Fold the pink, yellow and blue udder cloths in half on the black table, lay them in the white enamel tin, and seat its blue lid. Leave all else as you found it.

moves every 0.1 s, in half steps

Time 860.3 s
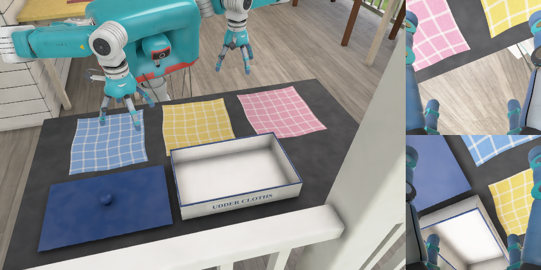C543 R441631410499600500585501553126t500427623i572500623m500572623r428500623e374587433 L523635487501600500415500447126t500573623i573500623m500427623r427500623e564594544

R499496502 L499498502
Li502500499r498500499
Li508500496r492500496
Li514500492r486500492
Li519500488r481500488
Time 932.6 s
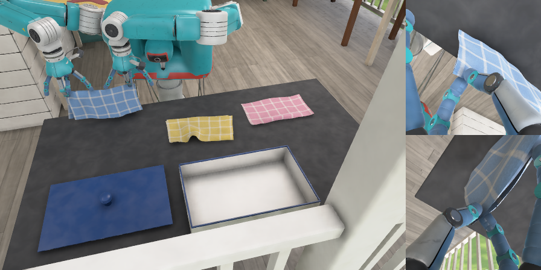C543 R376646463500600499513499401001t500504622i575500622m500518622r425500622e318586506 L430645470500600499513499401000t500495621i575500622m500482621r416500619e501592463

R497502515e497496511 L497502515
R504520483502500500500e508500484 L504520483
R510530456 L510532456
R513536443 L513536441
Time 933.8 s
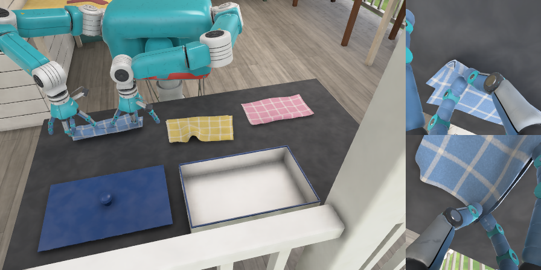C543 R382670435500600501513501401001t500504622i575500622m500518622r425500622e332596483 L436669442500600500513500401000t500495621i575500622m500482621r416500619e505608459

R509532459 L508532457
R508526463 L508526463
R507520468 L507520469498500499500
R506514474 L507514476
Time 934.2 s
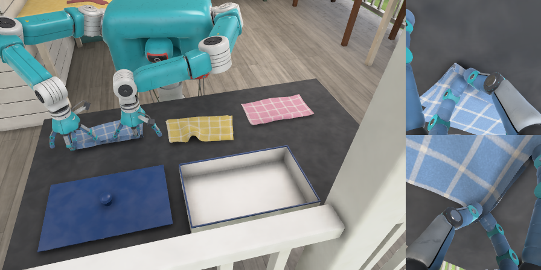C543 R384677427500600501513501401001t500504622i575500622m500518622r425500622e337602477 L438675433500600500513500401000t500495621i575500622m500482621r416500619e504613459

R504508483 L504508483
hold
hold
hold
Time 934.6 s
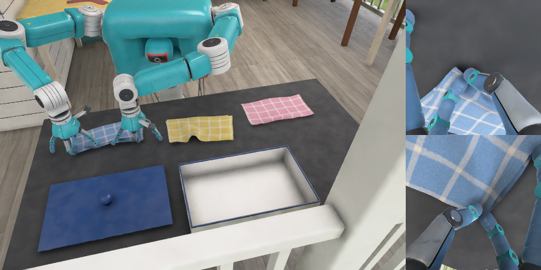C543 R384678424500600500513500401001t500504622i575500622m500518622r425500622e338603476 L438677431500600500513500401000t500495621i575500622m500482621r416500619e503614459

R500498502
Rt500511492m500484492 Lt500490493
R501496498t500502497i506500498m500489495r494500497 L501496498t500499497i506500497m500511495r496500497
R502494493t500485501i514500492m500498499r488500494 L502496493t500515501i512500494m500502499r494500496
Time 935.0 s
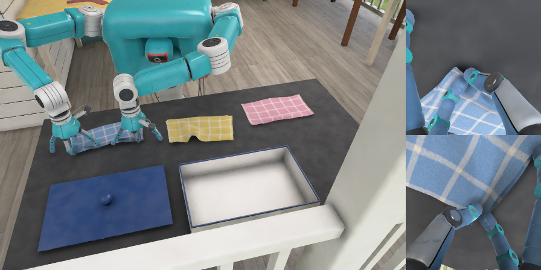C543 R384678424500600500513500401001t500503622i577500621m500518622r424500621e339603476 L438677431500600499513499401001t500496621i576500621m500482621r416500618e503614459

R504494491t500473503i515500491m500505501r484500491 L502496491t500525502i517500489m500495502r489500491
R502494489t500478501m500508502 L502494491t500522502i513500491m500491503r490500492
R502492489t500486500i510500492r491500493 L502492489t500515501i510500492m500493502
R504488491i506500495 L502488489
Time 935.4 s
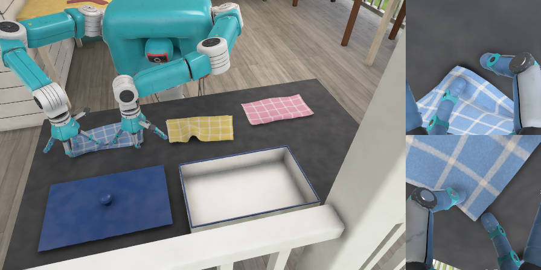C543 R385678421500600500513500401031t500479623i592500612m500523623r408500612e340603475 L439676428500600500513500401030t500521623i593500611m500477623r409500613e503614459

R502472493 L501472494r495500496
R500454498r497500497 L501452498
R500428502r497500497e498462511 L500428502
R502412501r497500497e504454509 L497414505
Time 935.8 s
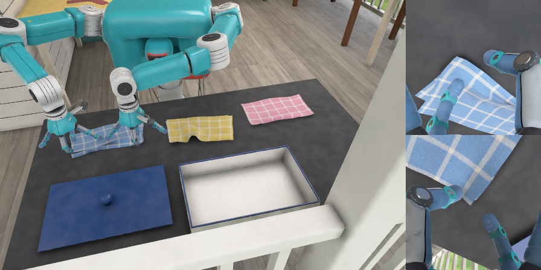C543 R385668420500600500513500401034t500476623i596500609m500524623r407500611e341599475 L439667427500600499513499401034t500524623i596500609m500476623r405500610e503609459

R503416497r498500498 L495418512
R505436495 L490436517
R505462495 L493462512
Rr498500498
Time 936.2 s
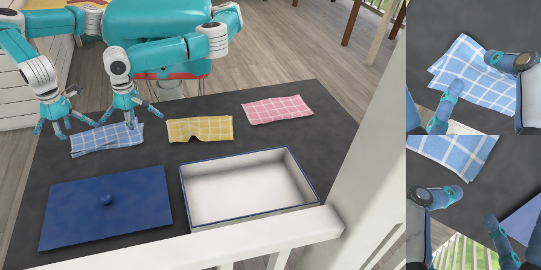C543 R386655419500600500513500401034t500476623i596500609m500524623r408500612e342593476 L437654429500600499513499401034t500524623i596500609m500476623r404500609e502601460

hold
Rr498500498
R498502507t500504500m500496500r495500496 Lt500496500m500503500
R493520522500502500500t500508500m500492500 L500494502t500495500m500510500
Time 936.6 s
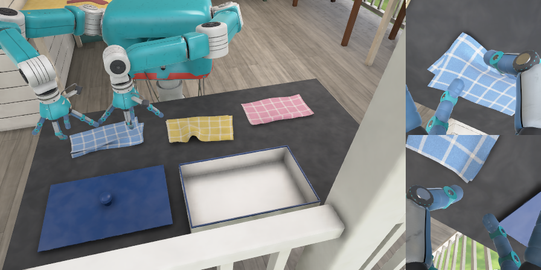C543 R386655419500600500513500401033t500477623i596500609m500523623r408500612e342593476 L437653429500600499513499401032t500523623i596500609m500477623r404500609e502601460

R487540540t500504499m500494498r496500497 L499492502t500495500
R484556551500504500500t500502500m500498500r497500498 L499490502t500495500m500505500
R484560551t500504500m500496500 L500492502t500495500m500503500
R489560538500502498500t500503501m500498501 L500492502t500498499m500504499
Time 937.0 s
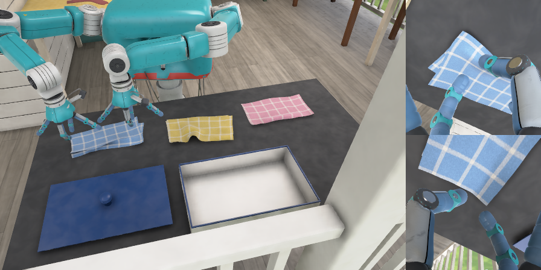C543 R383667429500600500511500401022t500483623i596500609m500518623r405500609e335597480 L437652429500600499513499401018t500516623i596500609m500485623r404500609e502601460

R495554522t500503500m500496500e487518505 Lt500494497i498500502m500511495r501500501
R498546511t500504498m500494497r499500499e499516496 Lt500498499i501500500m500503499r500500499
R499536504t500501500m500498500e502518493 Lt500494498i498500502m500507497r501500501
R499528502t500504498m500495498r499500499e504514493 Lt500492496i495500504m500510494r503500503
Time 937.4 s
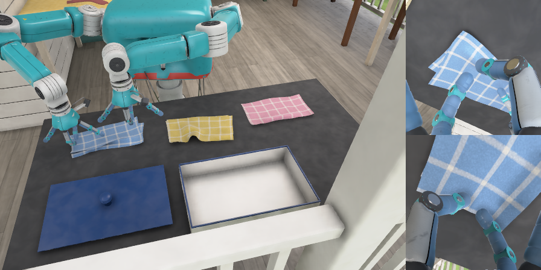C543 R382677432500600500511500401012t500487622i596500609m500513622r405500610e333600480 L437652429500600499513499401007t500511621i596500609m500491621r406500611e502601460

R500518502t500508496i497500503m500490495r501500501 Lt500502502i501500499m500495503r497500497
Rt500499501i500500499m500502501r498500498 Lm500491504r497500497
R500500502t500500501i499500500m500499500r499500499
Rt500495503i502500498m500506504r498500498
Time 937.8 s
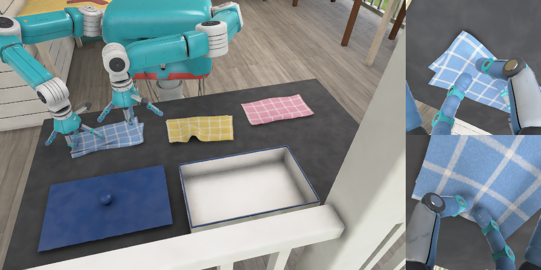C543 R382680432500600500511500401006t500490621i594500610m500510621r406500610e334601480 L437652429500600499513499401012t500513623i596500609m500488622r404500609e502601460

Rt500495502r497500497
Rt500494502m500504502
Rm500504502
Rt500494503m500505502r498500498
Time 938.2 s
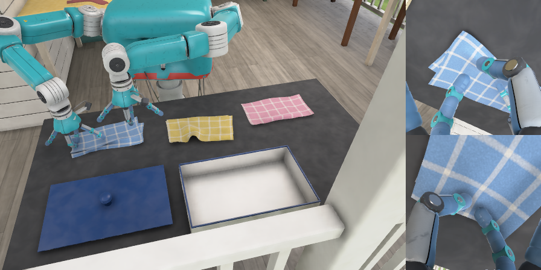C543 R382680432500600500511500401009t500488622i597500608m500511622r406500610e334601480 L437652429500600499513499401014t500513623i596500608m500486623r404500608e502601460

R499500504m500505502
R503500520m500506503
R506500540
R508500551t500495503m500504502 L500496502
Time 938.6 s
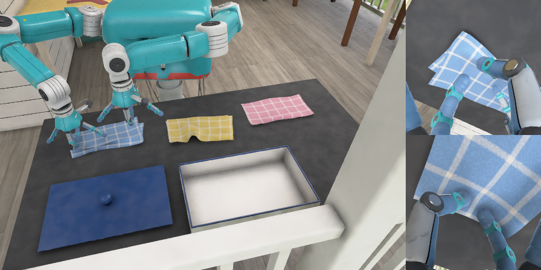C543 R383679435500600499511499401017t500486624i597500608m500516624r407500611e332601481 L437652429500600499513499401014t500513623i596500608m500486623r404500608e502601460

R509502553
R506496542t500497501m500499500
R503484528t500497500m500498499
R501456514t500498500m500498499r497500497
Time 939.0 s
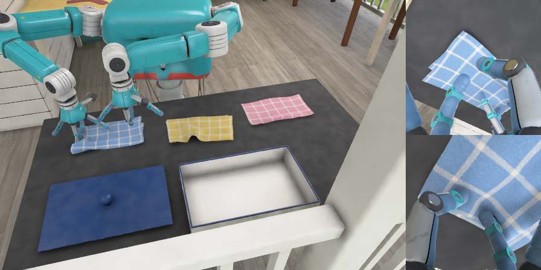C543 R384678443500600500511500401021t500483625i597500608m500517625r407500611e329599484 L437652429500600499513499401014t500513623i596500608m500486623r404500608e502601460

R501432506t500502499m500497499
R501426504t500504499r498500498
R500432502m500498499e501468512
R499458502t500502499
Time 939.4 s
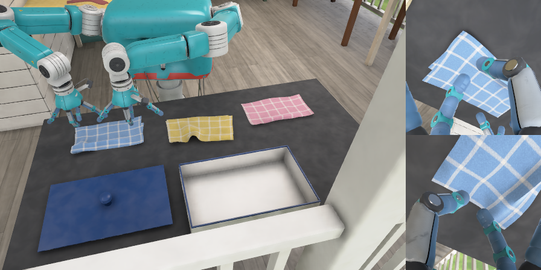C543 R384664444501600500511500401015t500486624i597500608m500514624r407500612e329593487 L437652429500600499513499401014t500513623i596500608m500486623r404500608e502601460

Rr498500498
hold
Rr498500498
R501498498r496500496 L499502504
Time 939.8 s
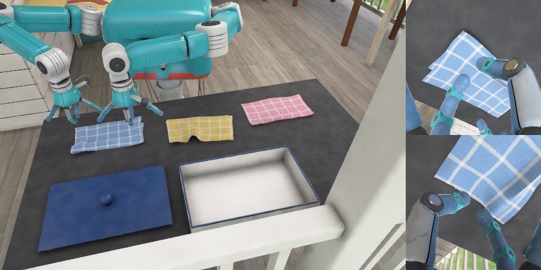C543 R384662444501600500511500401014t500486623i597500608m500514623r408500612e328592488 L437652429500600499513499401014t500513623i596500608m500486623r404500608e502601460

R500506482 L495520524500502500500
R498516466 L490544544
R497526455 L488558552502504501500
R499530455499502502500 L486564553
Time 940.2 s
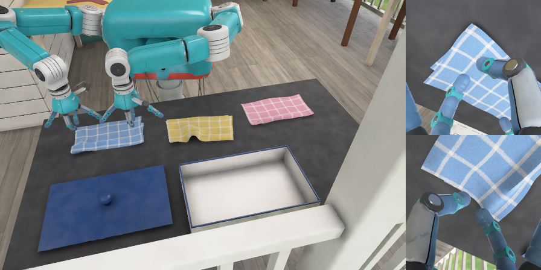C543 R384666437501600500511500401014t500486623i597500608m500514623r408500612e331595484 L435660437500600500511500401014t500513623i596500608m500486623r404500608e503604459

R500536465 L489564542500502500500
R501540477 L492558529
R500540490 L496548515
R500536498 L499540506
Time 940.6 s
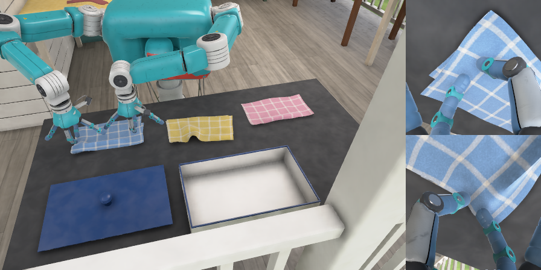C543 R384675431499600500510500400014t500486623i596500608m500513623r408500612e334600480 L434674443500600500511500401014t500513623i596500608m500486623r404500608e503611459

R500528502e503510495 L500528502
R499518502e501504498 L500518500
R500506502 L500506500
L500500502
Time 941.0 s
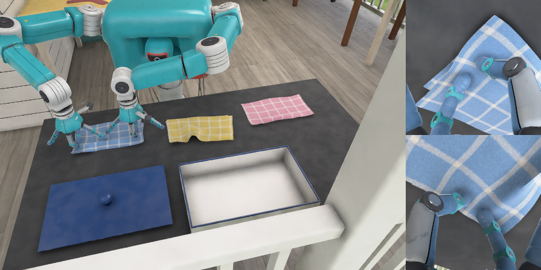C543 R384679432499600499510500400014t500486623i596500608m500513623r408500612e335601479 L434678443500600500511500401014t500513623i596500608m500486623r404500608e502613459

Lt500501500
hold
R500500500 L501500498m500500501
R503500485m500501501 L504500483
R507500468 L508500465t500501501
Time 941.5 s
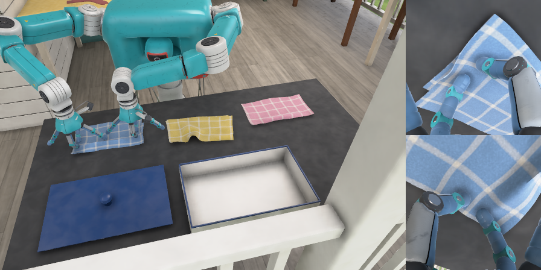C543 R384680430499600500510500400013t500486623i596500608m500513623r408500612e335602478 L434678442500600500511500401015t500513623i596500608m500485623r404500608e502613459

R510500456 L512500454
R510498456 L512498454m500502500
R507490469 L509490467
R503476485m500502501 L504478483
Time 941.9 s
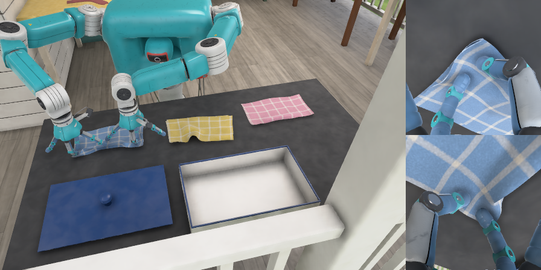C543 R385679422499600500510500400014t500486623i596500608m500513623r408500612e340604474 L436678433500600501511501401015t500514623i596500608m500486624r404500608e502614459

R501450496 L502452493m500501499
R500430500 L500432500
R500428502m500500499e498464511 L500428502
R500438502e502468508 L500436500
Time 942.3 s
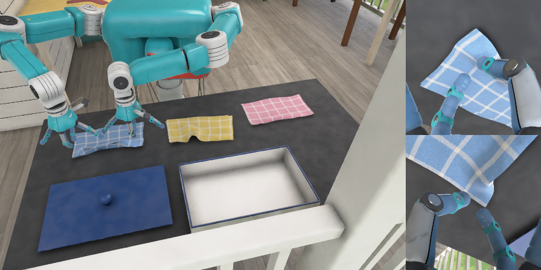C543 R386667421499600499510499400015t500486623i596500608m500514623r408500612e340598476 L436666432500600500511500401014t500514623i596500608m500487623r404500608e502607459

R500462502e499482506 L500460502
R500484502
hold
L500498500
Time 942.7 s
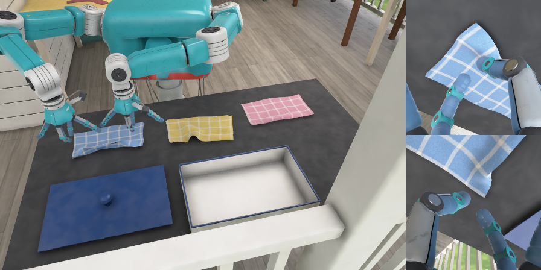C543 R386662421499600500510500400014t500486623i596500608m500514623r408500612e340596476 L436661432500600500511500401014t500514624i596500608m500487623r404500608e502605460

R500500500500498500500t500495500m500505500 L500500500t500504499m500495500
R502514493500496500500t500490500m500510500 L505514495500498500500t500510499m500489500
R504530485500494498500 L509530487500494500500t500509500
R507542478500492498500 L511542485500492500500
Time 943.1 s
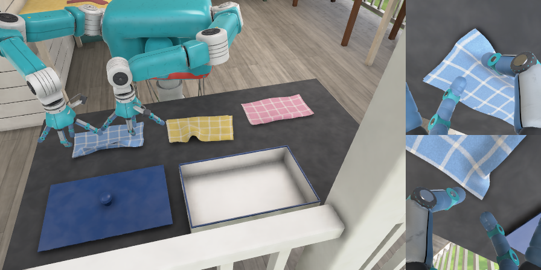C543 R386666419500600500512500401030t500478623i596500608m500521623r408500612e342598475 L437664431500600500513500401029t500522623i596500608m500479623r404500608e503607459

R507546478500492500500 L509548486500492500500
R504544485500494500500 L508544490
R502540493 L505540495
R500530498 L500530500
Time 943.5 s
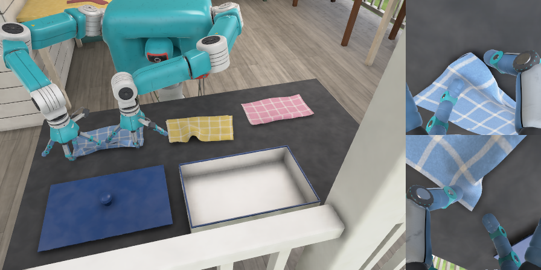C543 R387676416500600500517500401034t500476623i596500608m500524623r408500612e345604472 L439675428500600501516501401034t500524623i596500608m500476623r404500608e503613459

R500522500 L500522502
R500514502 L500514502
R499510504 L500510502
R498504507 L499504506
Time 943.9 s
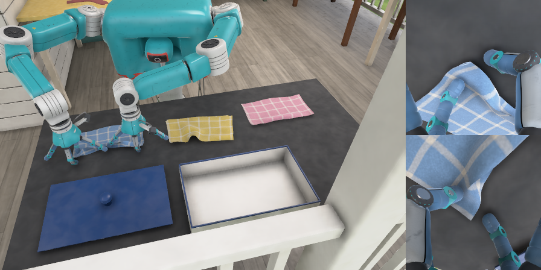C543 R387680416500600500517500401033t500477623i596500608m500524623r408500612e345606471 L438678428500600501516501401034t500524623i596500608m500477622r404500608e502615459

R497504511e494494501 L498504511
R496502515 L497502515m500498502
R494502518t500496502 L496502517
Rt500494502 Lm500496502
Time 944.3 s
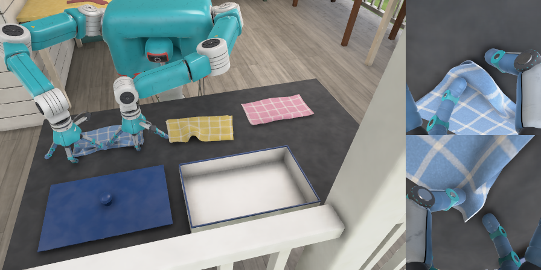C543 R387680418500600500517500401030t500480621i596500608m500524623r408500612e343605472 L438679430500600500516500401032t500525624i596500608m500480622r404500608e503614459

Rt500493503 L498502509t500498500m500494503
Lt500498499m500493503
Rt500492503 Lt500497499m500492503
Rt500499502m500497500 Lt500494499m500499502
